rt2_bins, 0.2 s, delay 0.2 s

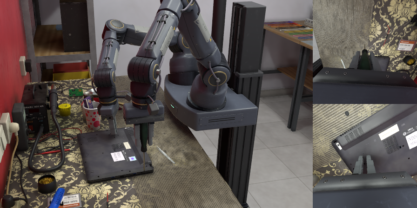R 442 140 46, -12 3 -99, 34 94 -1, 9. L 396 507 195, 0 0 -100, 100 1 0, 26. Base. Camera 588 1452 747, -22 -89 -41, -97 23 1

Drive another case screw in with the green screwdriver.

0 128 129 124 128 128 128 233 128 128 128 128 128 128 255 128 128 128
